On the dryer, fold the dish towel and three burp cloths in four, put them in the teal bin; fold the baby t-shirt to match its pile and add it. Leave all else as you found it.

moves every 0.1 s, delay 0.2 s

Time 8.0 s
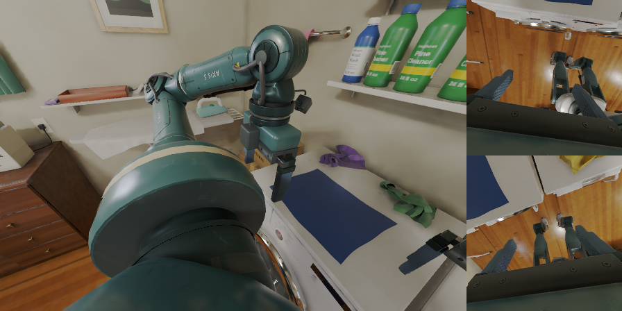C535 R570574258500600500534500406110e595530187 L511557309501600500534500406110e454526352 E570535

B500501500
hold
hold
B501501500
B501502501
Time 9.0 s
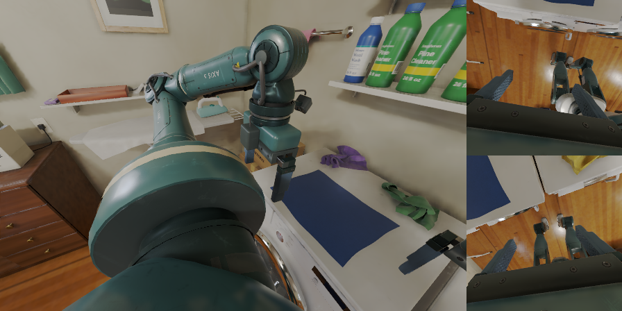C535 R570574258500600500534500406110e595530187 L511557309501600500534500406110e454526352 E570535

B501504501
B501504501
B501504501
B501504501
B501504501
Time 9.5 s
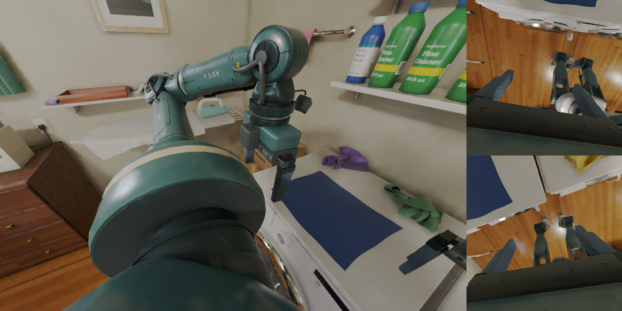C535 R570574258500600500534500406110e595530187 L511557309501600500534500406110e454526352 E570535

B501505501
B501505501
B501505502
B500499500
B499492498
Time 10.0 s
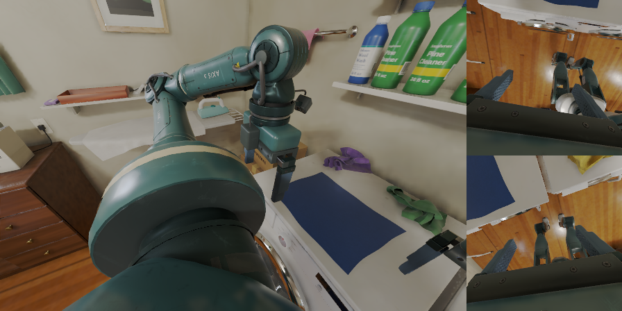C535 R570574258500600500534500406110e595530187 L511557309501600500534500406110e454526352 E570535

B497488496
hold
hold
hold
hold
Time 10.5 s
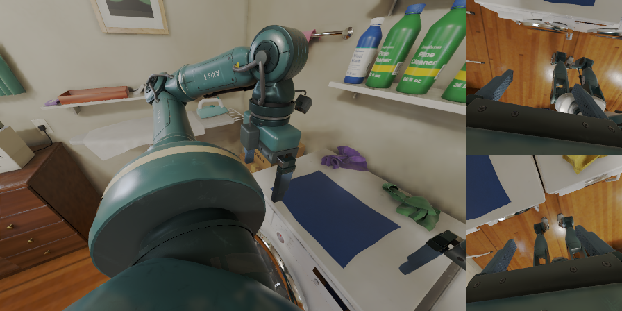C534 R570574258500600500534500406110e595530188 L511557309501600500534500406110e454526353 E570535

hold
hold
hold
hold
hold
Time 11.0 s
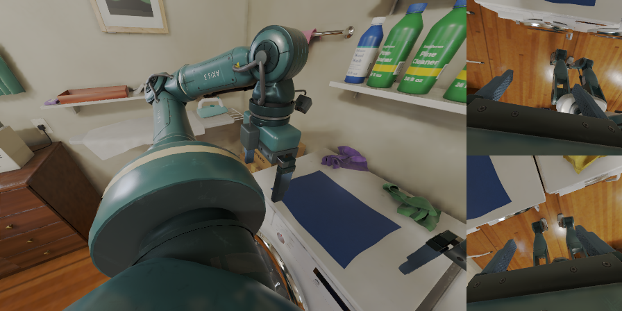C535 R570574258500600500534500406110e595530187 L511557309501600500534500406110e454526352 E570535

hold
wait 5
E492501
E470504
E439508
E405513
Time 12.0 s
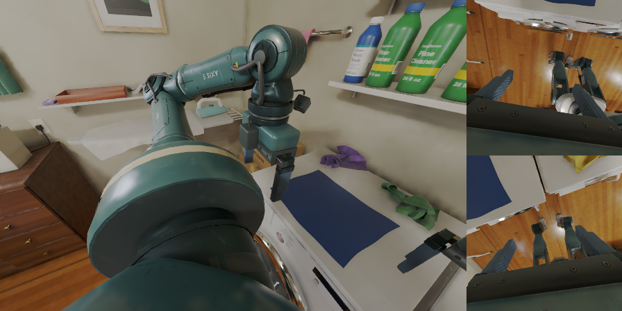C535 R569574259500600500535500406110e595530189 L510557309501600500535500406110e452526351 E569535

E376518
E356521
E348522
E352521
E367519
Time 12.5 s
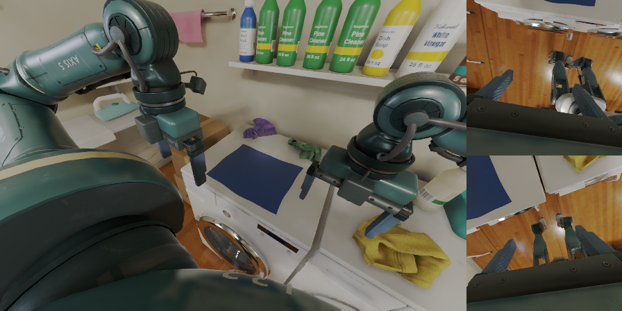C539 R540572294500600500580500439110e599528248 L463555305500600500580500439110e392524310 E537540

E393515
E427510
hold
hold
hold
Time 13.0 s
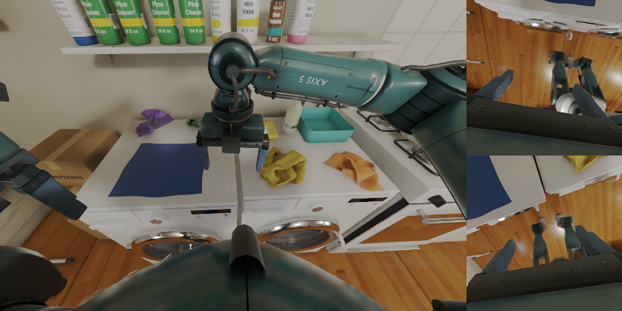C544 R493570308500600500600500496110e568526305 L424553273500600501600500496110e362522237 E502545

hold
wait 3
B499502501
B497509503
B495517505
B492525507
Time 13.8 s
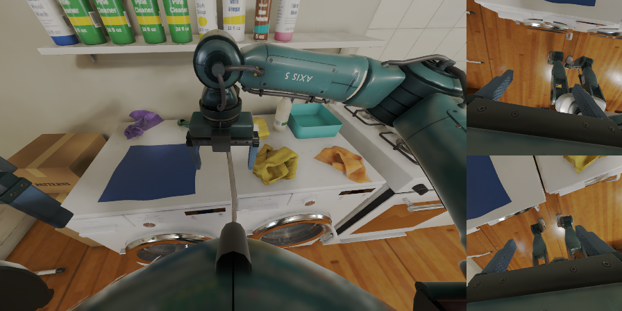C544 R490570308500600500600500499110e565526307 L422553271500600501600500499110e362522232 E500545

B491528508
B491528508
B493523507
B495515505
B498506502
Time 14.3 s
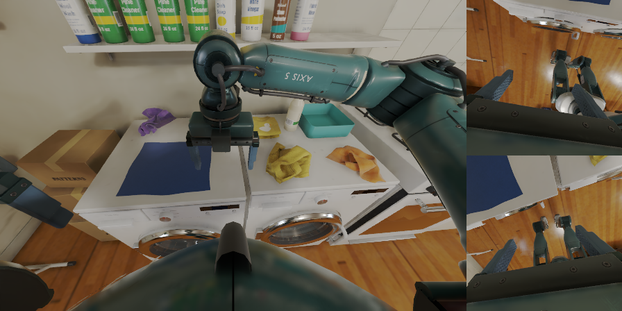C544 R491570308500600500600500499110e566526307 L423553271500600501600500499110e362522232 E500545

B500503500
B502507501
B502514503
B502520505
B503525505
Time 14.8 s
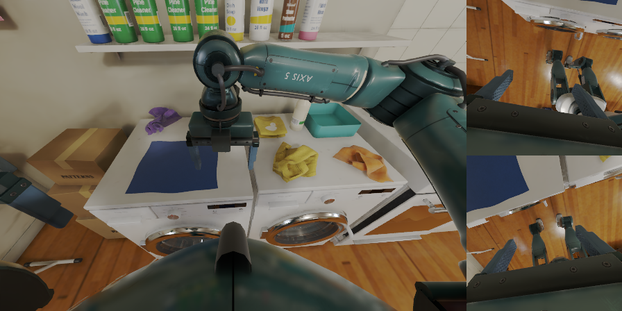C544 R490570308500600500600500499110e564526307 L422553271500600501600500499110e361522232 E500545

B504529506
B504532507
B504535507
B504537507
B504537508
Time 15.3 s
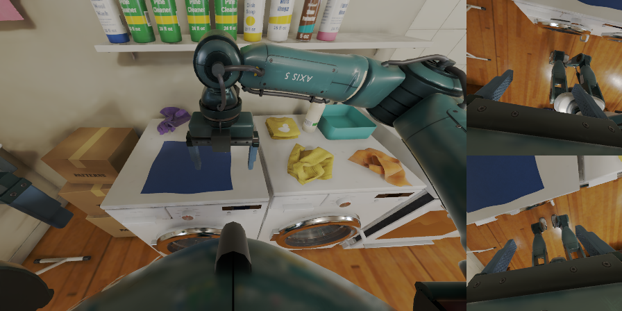C544 R490570308500600500600500499110e565526307 L422553271500600501600500499110e362522232 E500545

B504537508
B505536507
B505534507
B504530507
B503527506
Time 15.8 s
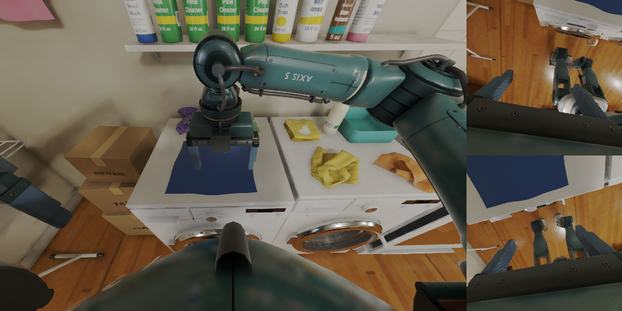C544 R490570308500600500600500499110e565526307 L422553271500600501600500499110e362522232 E500545

B502522504
B502518503
B502512503
B501507502
hold
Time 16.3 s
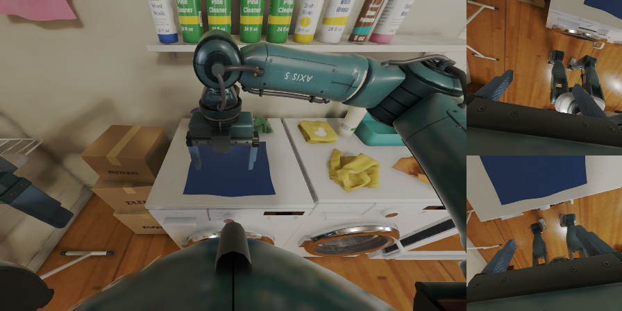C544 R491570308500600500600500499110e566526307 L423553271500600501600500499110e362522232 E500545

hold
hold
hold
hold
hold
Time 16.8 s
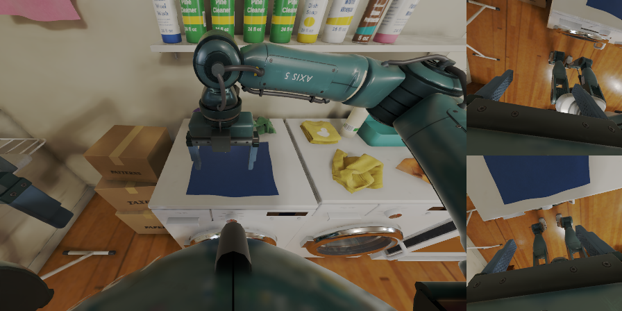C544 R490570308500600500600500499110e565526307 L422553271500600501600500499110e362522232 E500545

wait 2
R498500498499500501500
R496501495497501503500
R493501492495502505500e503502500
R490501489494502507500e505500499
R487500485492503509500e506501499
R485499481489504511500e505506500
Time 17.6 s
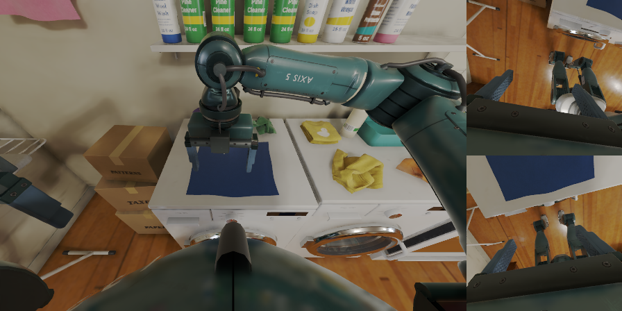C544 R489570306496600496600504498110e566527307 L422553271500600501600500499110e362522232 E500545

R482496479487505513500e506507500
R479494476485507514500e508505499
R477489474482508515500e508506499
R476483473480510516500e509507499
R475478474477512517500e510510499
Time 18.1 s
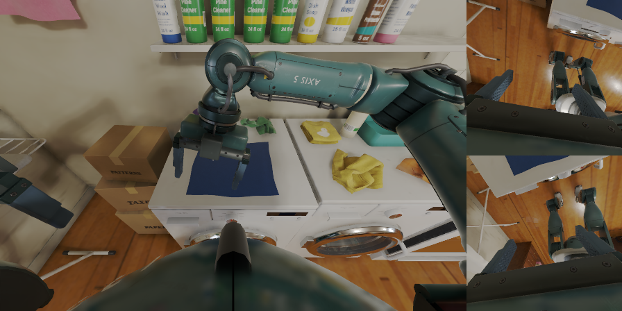C544 R480569296474594478596523487110e569529307 L422553271500600501600500499110e362522232 E500545

R475473476474515517500e511509498
R475466481472517517500e513509497
R476460486469519516500e513510497
R478454493465521516500e512513497
R480450503462523515500e512513497
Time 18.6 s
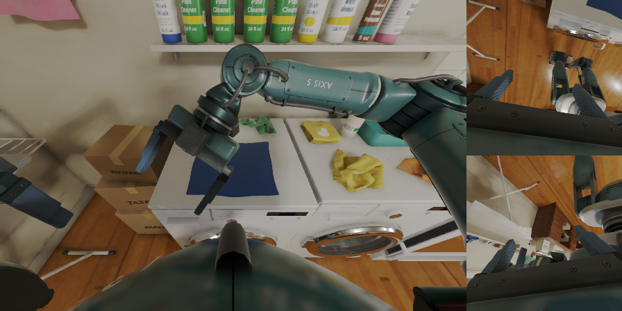C544 R467556284440566454579538451110e574532306 L422553271500600501600500499110e362521232 E500545

R484449513459523514500e514512496
R488451524457524513500e514510496
R494455535455524511500e513511495
R500460545453524511500e514514494
R505467553452525510500
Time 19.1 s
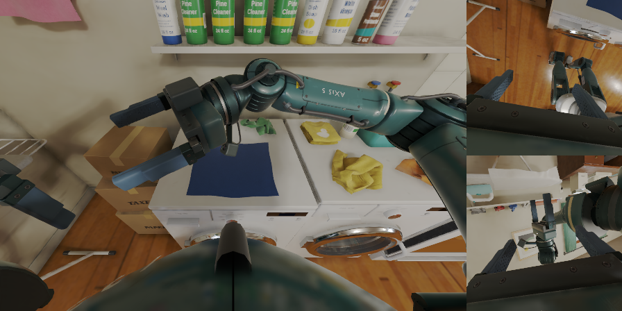C544 R458534285412517456546509412110e581539304 L422554271500600501600500499110e362523232 E500545

R511480559451525509500
R518492564450525509500
R524504566449525509500
R530516566447525509500
R536528564445525511500
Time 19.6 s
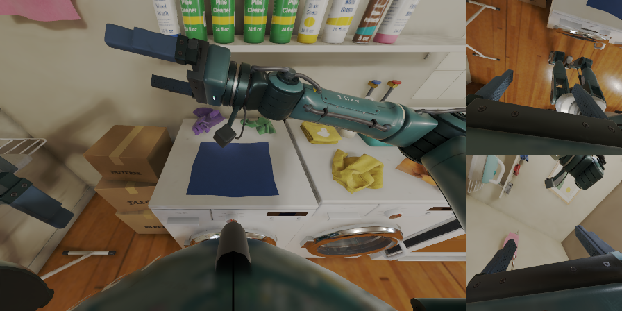C544 R460517312402479504510436424110e588544300 L422553271500600501600500499110e362522232 E500545

R542538560443525513500e513511491
R546545552443526516500e513508491
R547547542446527518500e511507492
R547549531450528518500e509506493
R548549522454529518500e509505493
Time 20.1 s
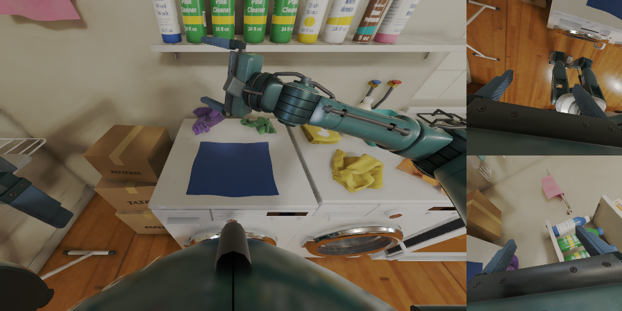C544 R482532347425500566517403519110e595549295 L422553271500600501600500499110e362522232 E500545

R547549512458529517500e508505493
R545547504461529515500e509505493
R543544497465529513500e507504494
R541541492469529511500e507503494
R538537488472527509500e507502494
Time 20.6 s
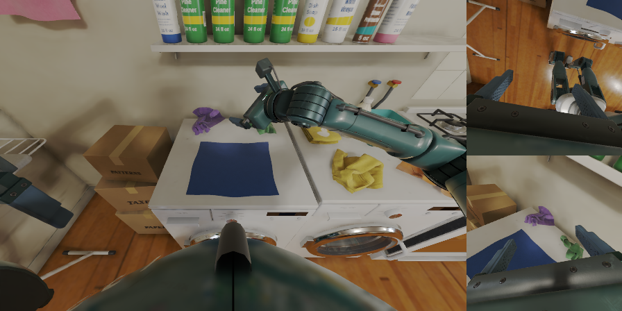C544 R507558356458543580567455559110e600552291 L422553271500600501600500499110e362522232 E500545

R535532485476526508500
R531528483479524506500
R527523482482522504500
R524519483484519503500
R521515485487517502500
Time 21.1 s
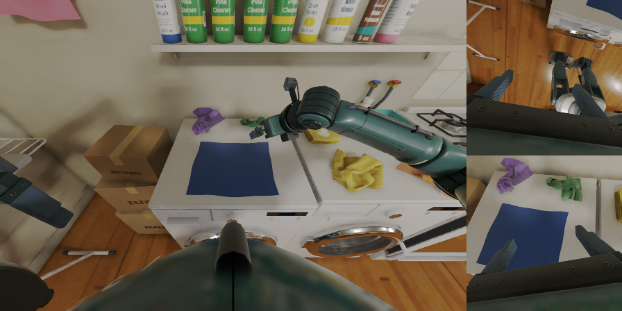C544 R527577349485574565595493531110e603555288 L422553271500600501600500499110e362522232 E500545

R517511487490514501500
R513509489492511500500
R509506492494507500500
R506504495496504500500
R503502498498502500500
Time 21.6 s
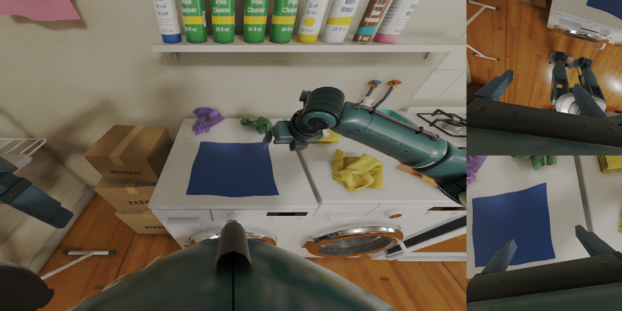C544 R537584342499587550600500503110e605556286 L422553271500600501600500499110e362522232 E500545

hold
hold
hold
hold
L502500500500498498500
L505501501499496496500
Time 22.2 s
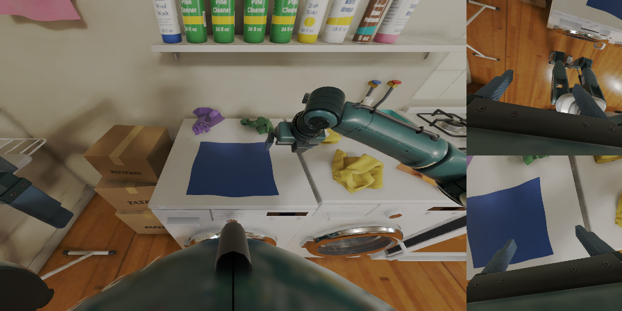C544 R538585340500588547600500499110e605556286 L422553271500600501600500499110e362522232 E500545

L509501502498493493500
L512501503496491491500
L516500503495488489500
L519500504494485487500e498505501
L521498506493482484500e498509501
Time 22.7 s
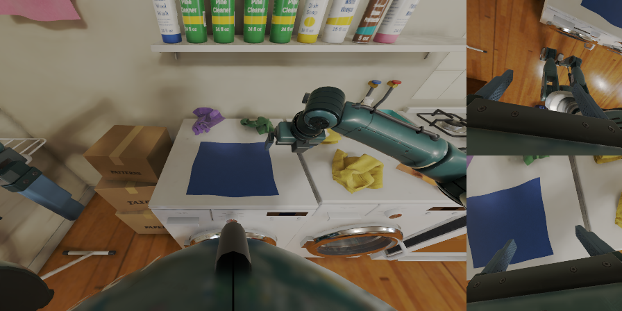C544 R538585340500588547600500499110e605556286 L427553272511599497599489511110e362523233 E500545

L523496508490479482500e498510502
Re501496501 L526494510488477480500e498510504
L527491513485475479500
L527488516482472478500
L526486520477470477500e499513506
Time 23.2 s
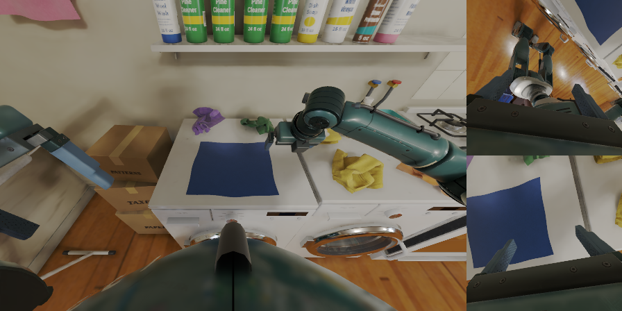C544 R538585340500588547600500499110e605555286 L439552276544589491580466549110e361527234 E500545

L525483525473469476500e499510505
L522481531470467475500e498512506
L518479536466466474500
L513479543462467473500
L508481550457467472500
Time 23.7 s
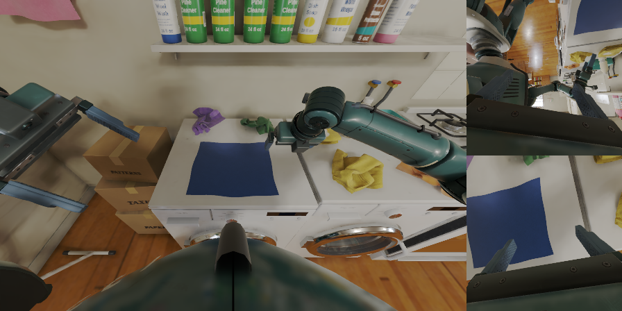C544 R538585340500588547600500499110e605555286 L452543289582556492523479595110e361533237 E500545

L503482556454468469500e500520511
L497484562451468467500e501513509
L491486566450469465500e502514510
L487490566452472463500e503517512
L484492563457474463500e503515512
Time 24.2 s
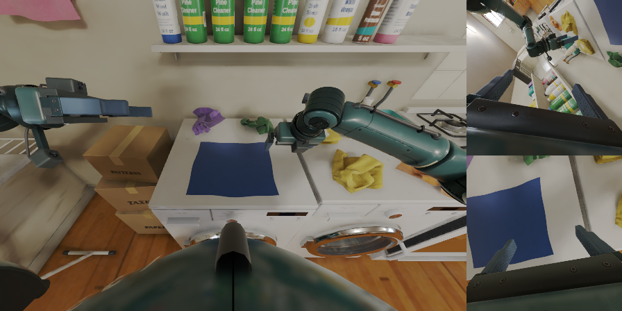C544 R538585340500588547600500499110e606555286 L453534317597508521478560577110e361543242 E500545

L484493557462477464500e504515514
L485494550465479466500
L487498544468481468500
L489502537470482470500
L493508531470484473500
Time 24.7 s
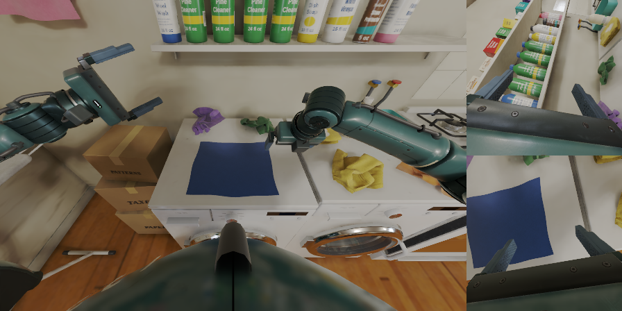C544 R538585340500588547600500499110e606555286 L446530347574482565516598510110e363551249 E500545

L497513525470486475500
L500521520469487477500
L503529515468487479500
L507534510467488480500e510507521
L510539504467488482500e511504522
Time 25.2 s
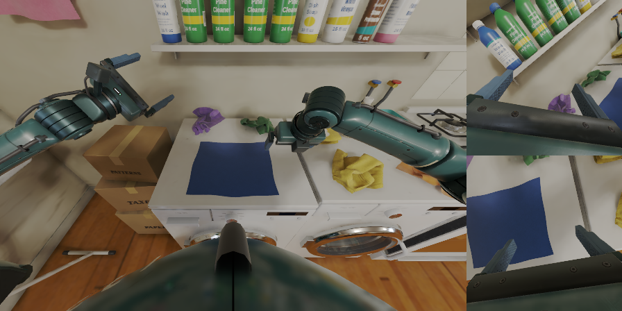C544 R538585340500588547600500499110e605555286 L444538362546497589561573470110e367556259 E500545

L511541499468488484500e510501521
L511542494468488486500e511501521
L511541490469487488500e512500521
L510540486471487491500e512499520
L509537483473486493500e512499519
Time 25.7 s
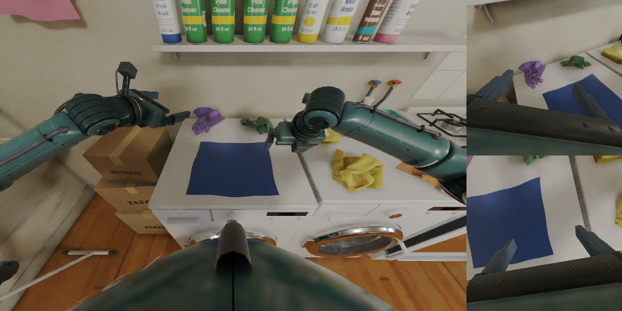C544 R538585340500588547600500499110e605555286 L449559362532539586586526456110e373559270 E500545

L507533481475486495500e513498519
L506528481478486497500e511497517
L504524481480487499500e511497516
L502520481483488500500e511497514
L501517482485489501500e510498512
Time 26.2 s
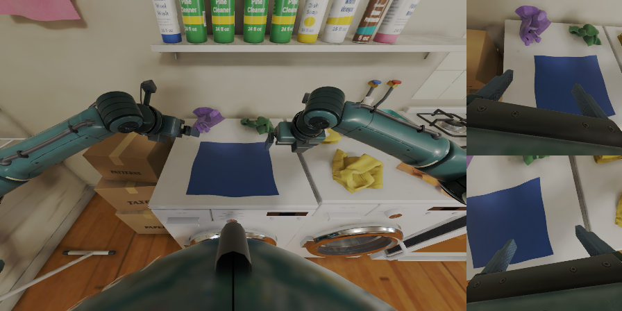C544 R538585340500588547600500499110e605555286 L453576352518571568597500475110e379558280 E500545

L500513483488490502500e510497511
L499510486490491503500e507496509
L499508488492493503500e506495508
L499506491494495502500
L499503494496496501500
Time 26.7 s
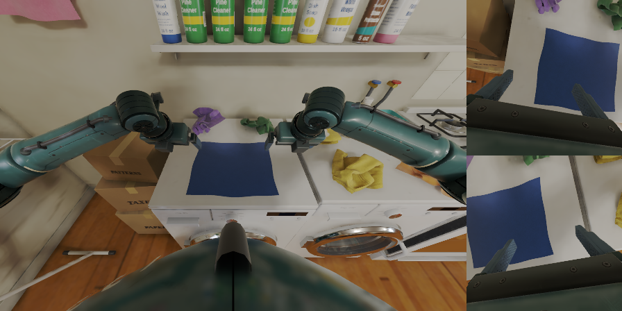C544 R538585340500588547600500499110e605555286 L454584344505586551600499494110e384556286 E500545

L499501497
hold
hold
R498507515500500500489 L502508515500500500489
R497515530500500500477 L505516530500500500477
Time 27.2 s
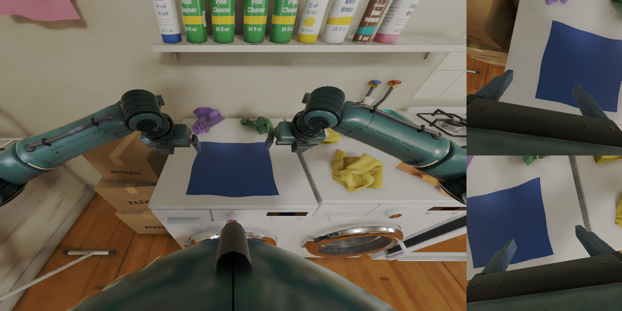C544 R538585340500588547600500499110e606555286 L453585341501588547600500499110e386556288 E500545

R496519538 L507521538
R496519537500500500476 L507519538500500500478
R496518536 L506518537
R497518536501500500482 L506518538500500500485
R497518537 L507519538
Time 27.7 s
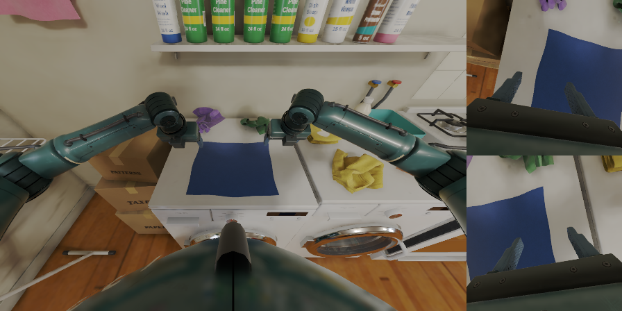C544 R537593356501589546600500499078e600558290 L456593357501589547600500499076e392559292 E500545

R496519537501500500486 L507519538501500500487e522502513
R496518537 L506519537
R496518537500500500487e477501512 L506518538501500500486
R496518537e475500512 L507518538
R496518536501500501500e473501512 L507517536
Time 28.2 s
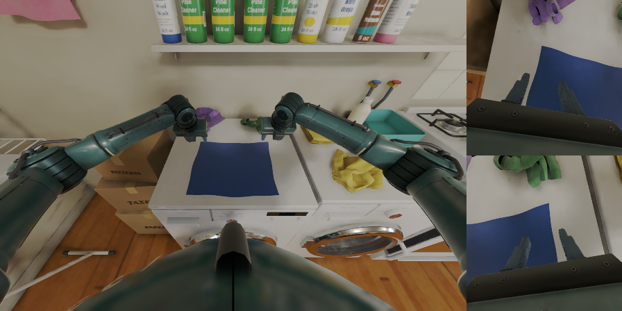C544 R535603375501588547600499499049e590561296 L459604377500589546600500499049e404561299 E500545

R497517528 L504517528
R498516520 L503516520
R499516515 L502516516
R499517514 L502516515
R499517515 L501516515
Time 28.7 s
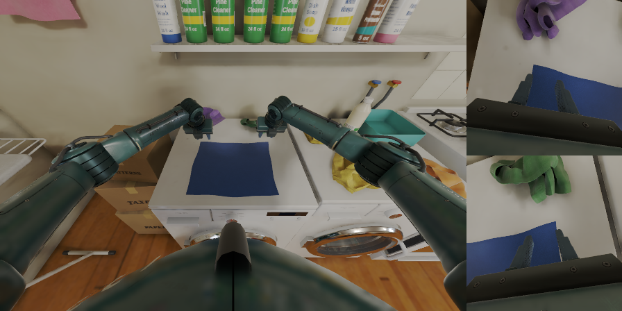C544 R534612390501588547600500499042e577562301 L462613392500589546600500499041e418562304 E500545

R498515514 L501515513
R499509509 L501509508
hold
hold
hold
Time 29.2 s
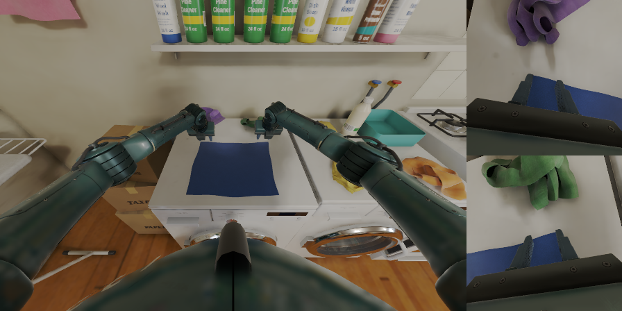C544 R534620396500588547600500499042e568563303 L462620398500588547600500499041e428564305 E500545

hold
R500502499 L500502501
R500504498 L500504501
R500506498 L500505500
R500506498500501500500 L500505500
R500505498 L501505500
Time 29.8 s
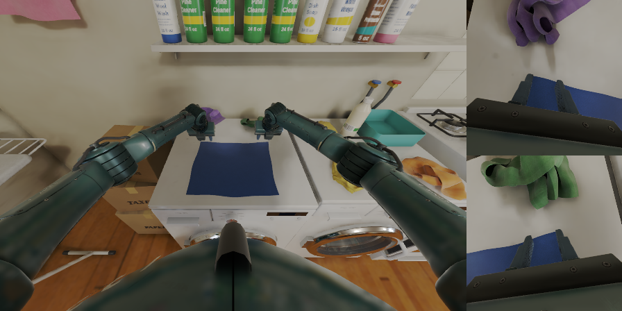C544 R534620395500588547600500499042e569564303 L462621398500588547600500499041e428564306 E500545

R500505498 L501505500
R500505499 L501505499
R500505499 L500504500
R500504500 L500503500
R500503500 L500503500
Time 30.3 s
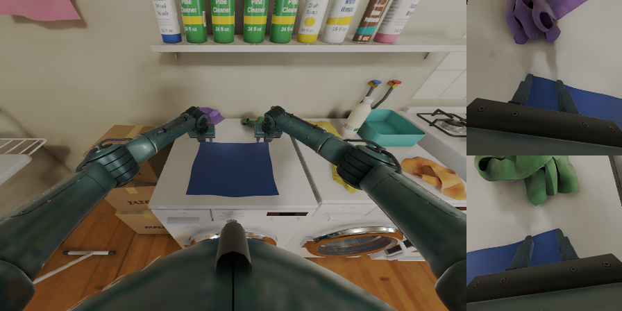C544 R534623394501588547600500498042e569565303 L462623398500588547600500499041e429565305 E500545

R500502500 L500503500
R500503500 L500503500
R500503500 L500504500
R500500500 L500500500
hold
